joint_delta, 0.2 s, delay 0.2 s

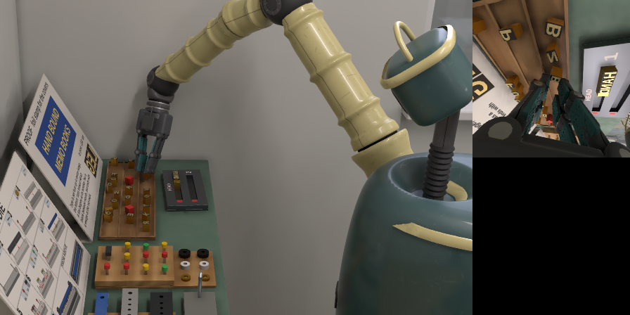R joints 143 19 -23 91 30 -62 51, 739 -484 54, 7 46 -88, -99 15 0, 16. Torso joints 443. Base. Camera 214 1326 997, 14 -89 -43, -98 -18 5

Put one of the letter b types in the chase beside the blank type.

R520480497504441419475484 B500500500
